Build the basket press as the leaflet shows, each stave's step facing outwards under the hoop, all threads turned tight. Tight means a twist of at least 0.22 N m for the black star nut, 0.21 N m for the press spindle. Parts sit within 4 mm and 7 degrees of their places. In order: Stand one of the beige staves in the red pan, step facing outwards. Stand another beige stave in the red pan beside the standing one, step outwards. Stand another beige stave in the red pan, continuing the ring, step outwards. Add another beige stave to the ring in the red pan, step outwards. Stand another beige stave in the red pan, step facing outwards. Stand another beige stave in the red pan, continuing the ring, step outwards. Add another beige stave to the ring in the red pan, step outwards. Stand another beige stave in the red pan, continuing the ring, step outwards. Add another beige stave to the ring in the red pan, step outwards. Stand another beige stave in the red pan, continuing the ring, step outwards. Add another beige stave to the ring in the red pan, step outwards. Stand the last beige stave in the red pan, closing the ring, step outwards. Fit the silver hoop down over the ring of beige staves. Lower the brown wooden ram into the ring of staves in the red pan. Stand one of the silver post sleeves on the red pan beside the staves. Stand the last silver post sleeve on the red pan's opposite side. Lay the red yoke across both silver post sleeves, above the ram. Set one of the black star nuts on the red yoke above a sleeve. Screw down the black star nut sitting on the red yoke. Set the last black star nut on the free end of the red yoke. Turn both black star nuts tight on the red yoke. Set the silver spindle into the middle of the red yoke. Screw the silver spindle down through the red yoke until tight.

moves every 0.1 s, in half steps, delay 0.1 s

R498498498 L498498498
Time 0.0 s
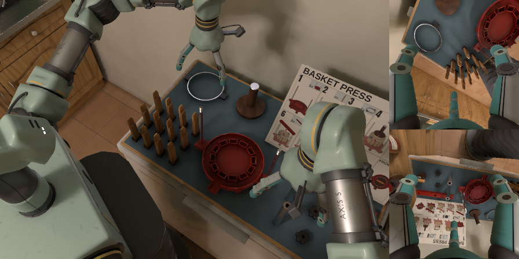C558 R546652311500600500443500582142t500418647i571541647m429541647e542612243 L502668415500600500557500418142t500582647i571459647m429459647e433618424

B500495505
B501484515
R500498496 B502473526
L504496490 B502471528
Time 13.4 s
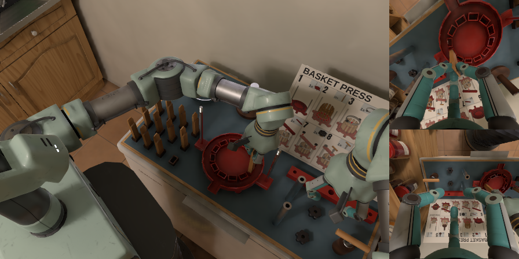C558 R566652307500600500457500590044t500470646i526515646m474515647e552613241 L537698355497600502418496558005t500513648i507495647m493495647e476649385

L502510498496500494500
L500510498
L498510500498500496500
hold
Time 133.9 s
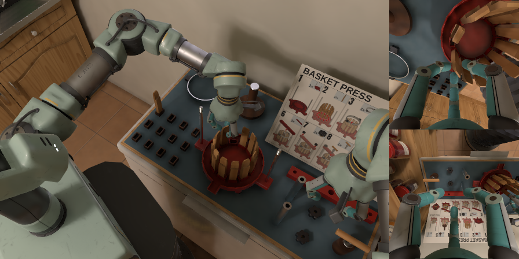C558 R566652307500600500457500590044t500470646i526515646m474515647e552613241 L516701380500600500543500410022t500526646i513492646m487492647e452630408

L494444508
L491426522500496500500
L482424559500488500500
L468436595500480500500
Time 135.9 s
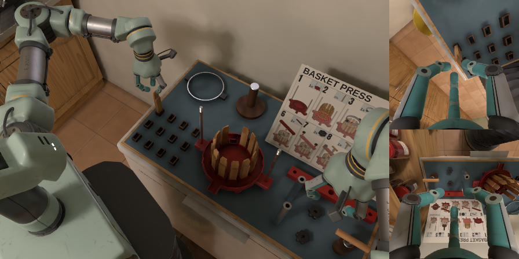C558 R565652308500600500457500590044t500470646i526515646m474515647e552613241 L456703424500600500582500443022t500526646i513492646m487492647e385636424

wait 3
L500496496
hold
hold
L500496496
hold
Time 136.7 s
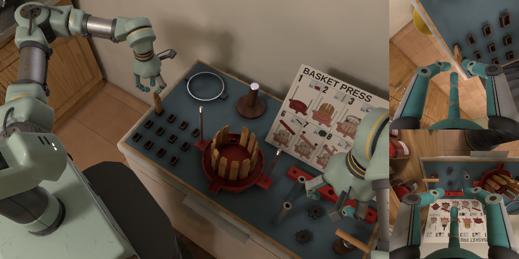C558 R565652308500600500457500590044t500470646i526515646m474515647e552613241 L456703424500600500582500443022t500526646i513492646m487492647e385636424

hold
L502504496
L504514496500498500500
L504530496
L502542496
L500542496
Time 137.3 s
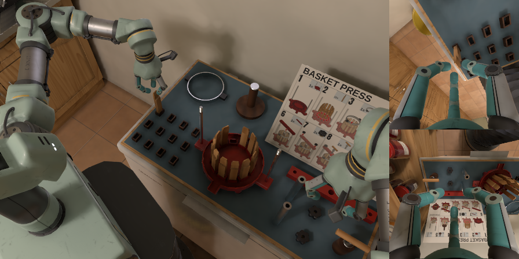C558 R565652308500600500457500590044t500470646i526515646m474515647e552613241 L456706423500600500583500444022t500526646i513492646m487492647e386637425

L500534498
L500522498
hold
hold
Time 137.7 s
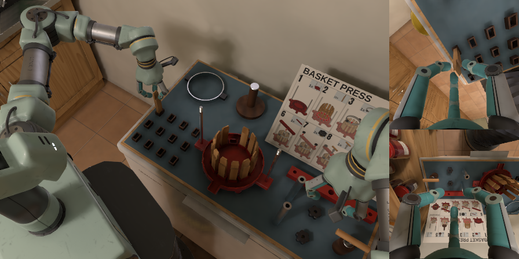C558 R565652308500600500457500590044t500470646i526515646m474515647e552613241 L456711423500600500583500444022t500526646i513492646m487492647e387639425

hold
hold
L498496498t500494501i496503500m504502500
Lt500492499
Lt500491499i496503500m504502500
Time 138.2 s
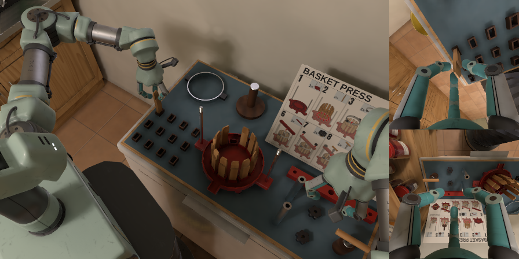C558 R565652308500600500457500590044t500470646i526515646m474515647e552613241 L456712423500600500583500444020t500525647i512492646m487493647e387640425

Lt500490498i496502500m504502500
Lt500490498m503502500
Lt500490497
Lt500490497i497503499m503504498
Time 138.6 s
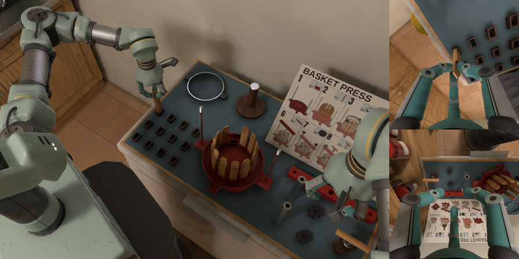C558 R565652308500600500457500590044t500470646i526515646m474515647e552613241 L456712423500600500583500444007t500514646i508494647m492494647e387640425

Lt500490497i496506499m505506498
Lt500490496i497508498m505508497
Lt500489496i497510497m505510496
Li496511495m505511495
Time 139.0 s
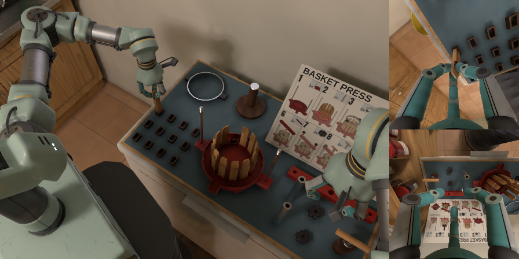C558 R565652308500600500457500590044t500470646i526515646m474515647e552613241 L456712423500600500583500444005t500512647i507493648m492493648e387640425

Li497511496
hold
hold
L498486498
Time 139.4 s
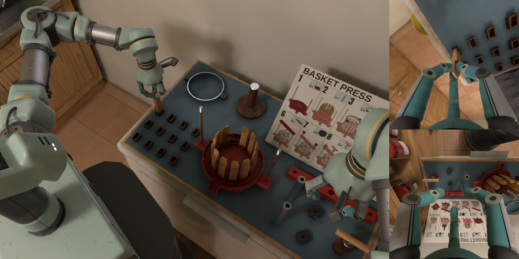C558 R565652308500600500457500590044t500470646i526515646m474515647e552613241 L456712423500600500583500444005t500512647i508495648m492495648e387640425

L500468496500498500500
L514438491500484500500
L531414481500464500500
L569404463500432500500
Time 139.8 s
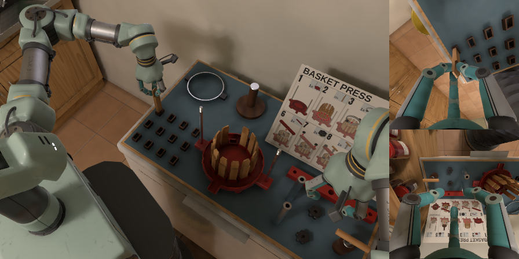C558 R565652308500600500457500590044t500470646i526515646m474515647e552613241 L457707423500600500585500447005t500513648i508495648m493495648e387638425

L602410446500400500500
L632426431500378500500e642466497
L649442422500368500500e664474488
L657456416500362500500e671484478
